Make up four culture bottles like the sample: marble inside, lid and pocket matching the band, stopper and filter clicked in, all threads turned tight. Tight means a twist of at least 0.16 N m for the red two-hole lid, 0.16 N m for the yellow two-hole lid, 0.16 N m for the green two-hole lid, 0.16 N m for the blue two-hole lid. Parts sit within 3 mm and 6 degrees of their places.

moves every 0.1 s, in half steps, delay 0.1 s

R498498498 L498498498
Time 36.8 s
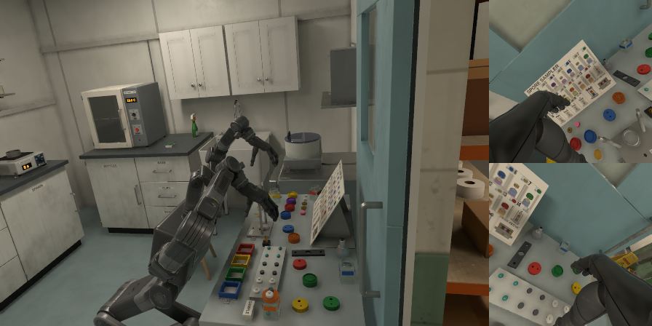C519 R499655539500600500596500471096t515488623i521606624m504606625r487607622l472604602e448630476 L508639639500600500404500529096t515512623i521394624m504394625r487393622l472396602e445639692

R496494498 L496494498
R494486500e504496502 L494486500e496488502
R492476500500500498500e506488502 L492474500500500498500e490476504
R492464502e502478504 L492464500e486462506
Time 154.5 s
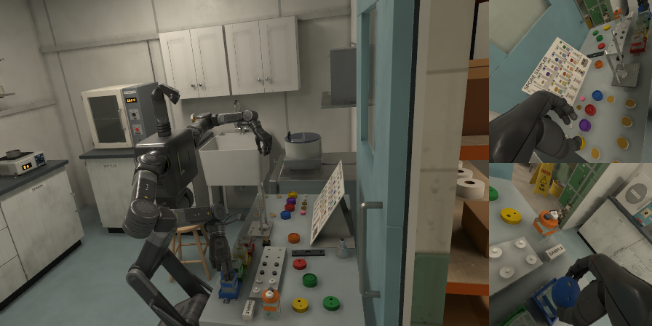C519 R463698515501600500507500400047t514515624i524577626m507576625r490543556l478542551e406623490 L511645706500600500440500580027t515474625i524433625m506432625r490460566l479461560e430603759

R500500500500564502500
R500498500502556502500t509533492m499483495e530510511
R498498500502550500500
R500498502502530500500
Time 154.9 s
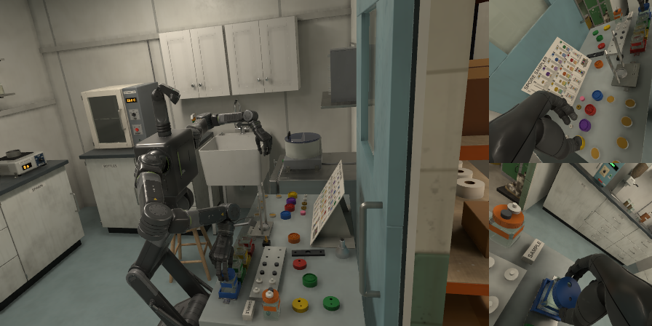C519 R463698515500600500461500408047t510515624i525576626m507577626r490543556l478542551e414628493 L511645706500600500440500580027t515474625i524433625m506432625r490460566l479461560e430603759

Rt516533492m498481494
R498498502
R498498502502504500500t520533492
Rt517530493i497486497m498482495
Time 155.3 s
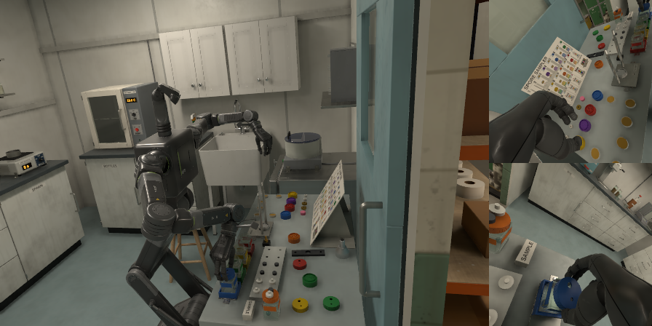C519 R463698515500600500450500413046t506516623i525575626m508578626r490543556l478542551e416628494 L511645705500600500440500580027t515474625i524433625m506432625r490460566l479461560e430603759

R498498502502502500500t509514499i498494499m499492498
R498498502502498500500t499500500i499500500m499500500
R498498500502496500500t500499500i500501500m500501500
R498498500502494500500t500499500i500502500m500502500
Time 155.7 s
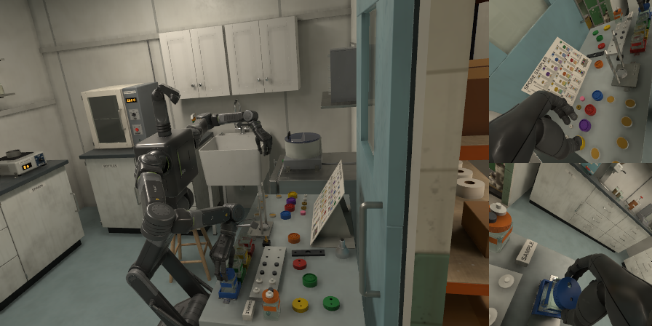C519 R463698515500600500452500412049t505514624i525576626m508579626r490543556l478542551e416628494 L511645705500600500440500580027t515474625i524433625m506432625r490460566l479461560e430603759

Rt501498500i500502500m500502500
R500496500500496500500t501497500i500504500m500504500
R500486500t505492500i499509500m499508500r500499502l500499504
R502470500500498500500t506489501i499513500m499512500r500498506l500499503
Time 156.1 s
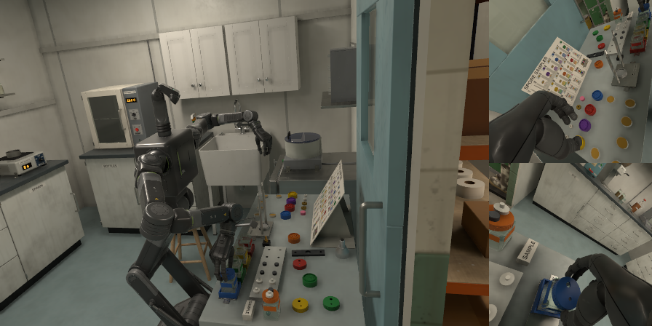C519 R463697515500600500455500411055t506512624i526580626m508582626r490543556l478542551e415628494 L511645706500600500440500580027t515474625i524433625m506432625r490460566l479461560e430603759

R522466508500484500500t507490501r500499504l501498506
R550472521500464500500m499505499l501499503
R585484538500438500500t503498500i499502500r500498504e554494517
R613492548500418500500t502500500l500500502e564492523
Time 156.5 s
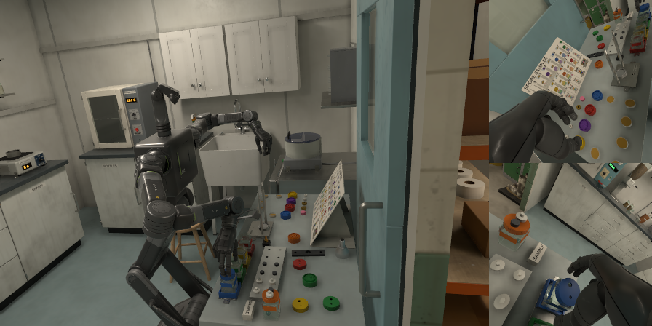C519 R469691518500600500470500405077t513501625i525592626m507593625r490541561l479540556e417626494 L511645706500600500440500580027t515474625i524433625m506432625r490460566l479461560e430603759

R631496555500406500500e565492527
R633498557500404500500r500500502e559490527
R633500557500402500500l500500502e551490525
R631500557500402498500r500501501e546486523
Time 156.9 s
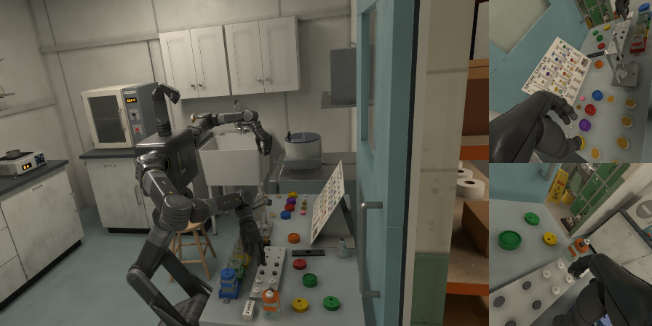C519 R495691529499600500532500405077t515501624i524592626m506593625r490539565l478540558e430625499 L511645706500600500440500580027t515474625i524433625m506432625r490460566l479461560e430603759

R633502557502402498500r500501501
R633504557502402498500l501500501
R621526552502410498500
R607554546502420496500
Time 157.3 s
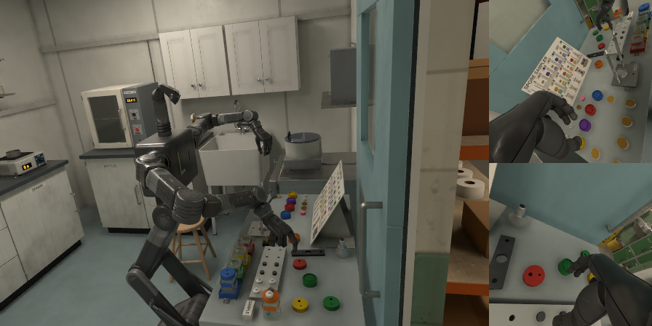C519 R521692541499600500584501446077t515501624i524592626m506593625r490540566l479539560e440623505 L511645706500600500440500580027t515474625i524433625m506432625r490460566l479461560e430603759

R571570531502444498500e537528539
R538568515502470496500e523526528
R510546502e508520514
R500522498500498498500e500514506
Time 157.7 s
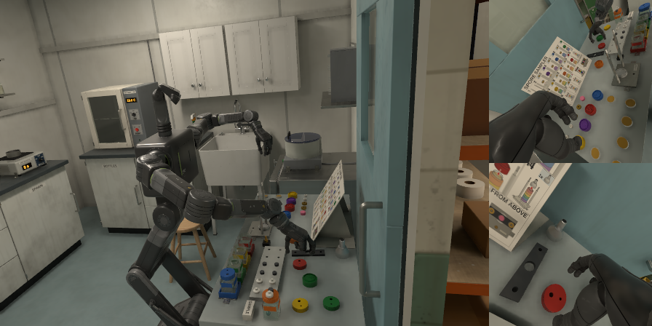C519 R534705547499600500597501477077t515501624i524592626m506593625r490540566l479539560e447627512 L512645706500600500440500580027t515474625i524433625m506432625r490460566l479461560e430603759

R498502498e500504502
hold
hold
hold
hold
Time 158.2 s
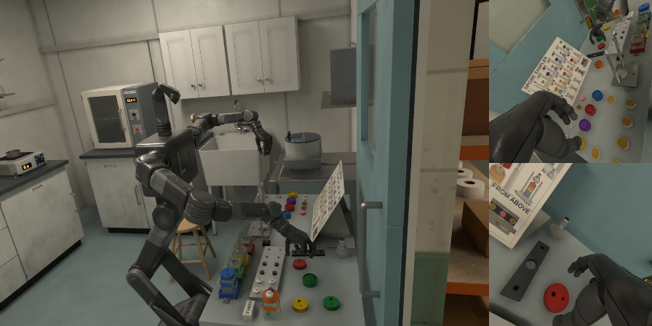C519 R534706547500600500597500477077t515501624i524592626m506593625r490540566l479539560e447629513 L512645706500600500440500580027t515474625i524433625m506432625r490460566l479461560e430603759

R498498496
hold
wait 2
R496514498t500503500i500498500m500496501
R496530498t500504500i500496500m500495501
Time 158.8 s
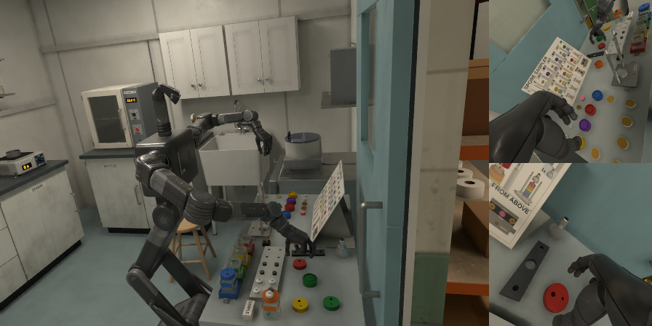C519 R534706546500600500597500477077t515501624i524592626m506593625r490540566l479539560e447628513 L512645706500600500440500580027t515474625i524433625m506432625r490460566l479461560e430603759

R496542498502500500500t500504500m500495500
R498540500t500504500i500496500m500495500
R498534500t500504500i500496500m500495500
R498524500t500504500i500496500m500495500
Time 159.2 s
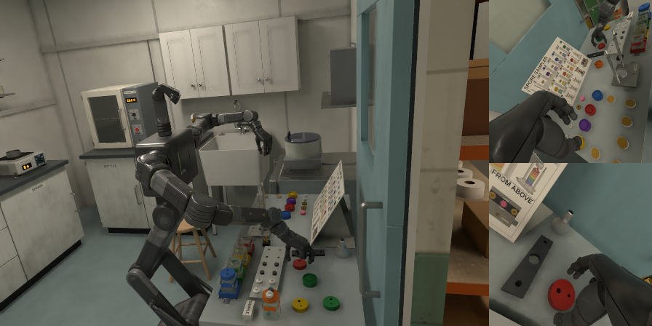C519 R534713546500600501597500477068t515505624i524588626m506587625r490540566l479539560e447633514 L512645706500600500440500580027t515474625i524433625m506432625r490460566l479461560e430603759

Rt500504500i500496500m500495500
R498502498t500504500i500496500m500495500
Rt500504500i500496500m500495500
Rt500504500i500495500m500495500
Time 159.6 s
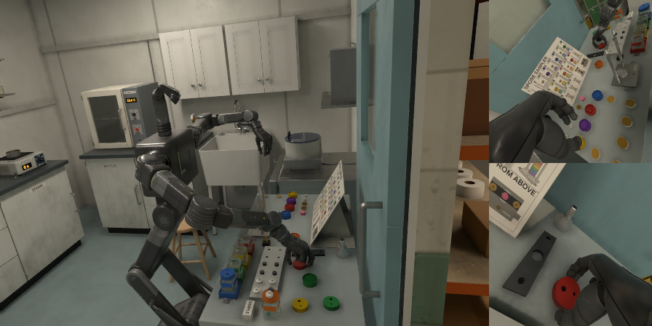C519 R534716547500600501597500477058t515510624i524583626m506581626r490540566l479539560e447635516 L512645706500600500440500580027t515474625i524433625m506432625r490460566l479461560e430603759

Rt500504500i500495500m500495500
Rt500499500i500495500m500499500
Ri500495500
Ri500494500
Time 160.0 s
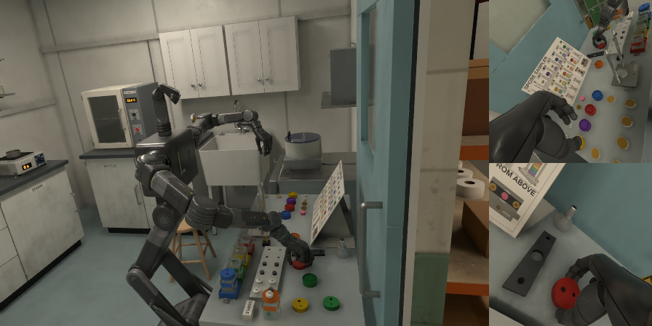C519 R534716546500600501597500477051t515511625i524578626m506577626r490540566l479539560e447635515 L512645706500600500440500580027t515474625i524433625m506432625r490460566l479461560e430603759

Rt500502500i500499500m500498500
Rt500509499i500498499m500496499r500500499l500500499
R498492498t501514499i499496499m500494498r500500497l500500497
R498480498
